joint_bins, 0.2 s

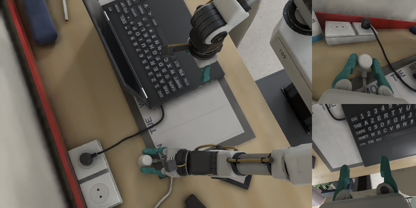R joints 1 8 5 117 -1 54 4, 418 -165 889, 0 0 -100, 0 -100 0, 72. L joints 5 54 20 99 158 36 -7, 633 4 785, 82 -44 -38, -48 -88 -3, 31. Torso joints 526. Camera 658 101 1650, -12 -26 -96, -92 40 1

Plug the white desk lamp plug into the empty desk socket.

128 128 128 128 128 128 128 255 125 118 127 129 139 118 129 79 128
